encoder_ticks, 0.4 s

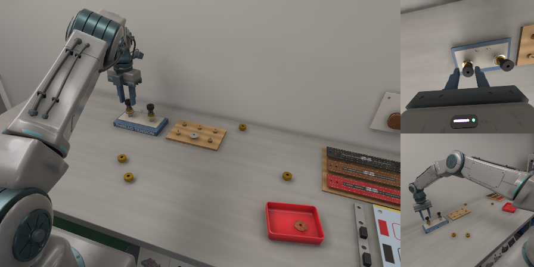R joints -8 64 25 53 -25 68 -146, 710 217 914, -1 0 -100, -8 -100 0, 36. Torso joints 559. Base. Camera -74 -326 1435, 77 26 -58, 33 -94 3
1956,2781,2333,2648,1769,2817,392,36,559,0,0,2048

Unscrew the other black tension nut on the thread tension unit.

1923,2772,2252,2644,1847,2808,794,36,559,0,0,2048
